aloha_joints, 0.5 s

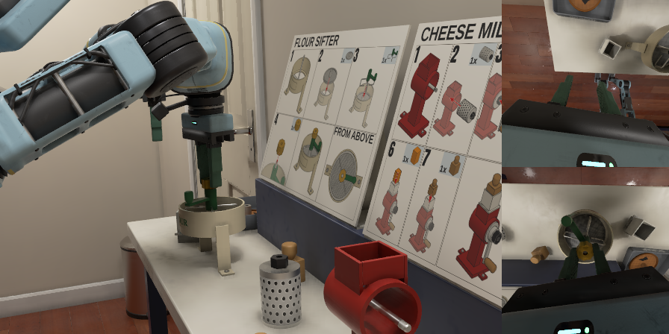R joints 145 -3 -107 73 -60 82 56, 502 73 157, 1 0 -100, -23 97 0, 27. L joints 135 58 -80 108 -73 110 -138, 453 305 219, -1 0 -100, -20 -98 0, 46. Torso joints 382. Base. Camera 207 -1016 388, 32 93 -19, 94 -33 -5
[2.364, 1.008, -1.398, 1.881, -1.279, 1.922, -2.405, 0.42, 2.533, -0.050, -1.863, 1.273, -1.042, 1.426, 0.983, 0.25, 0.382, 0.000, 0.000, 0.000]

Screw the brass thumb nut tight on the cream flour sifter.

[2.363, 1.009, -1.399, 1.883, -1.279, 1.921, -2.403, 0.42, 2.622, -0.077, -1.991, 1.285, -0.900, 1.340, 1.958, 0.00, 0.383, 0.000, 0.000, 0.000]
